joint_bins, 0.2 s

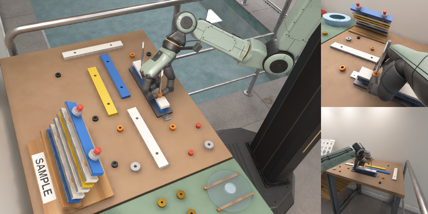R joints 20 0 109 36 -86 -22, 525 4 43, -9 37 -92, 97 25 0, 5, tips 23 38 128, 25 71 131, 8 53 78, -13 51 69. Torso joints 684. Base. Camera 733 692 812, -20 -63 -75, -98 20 9

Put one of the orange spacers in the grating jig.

128 128 128 128 128 128 4 128 127 129 128 129 129 128 129 129 128 128 128 128 128 128 128
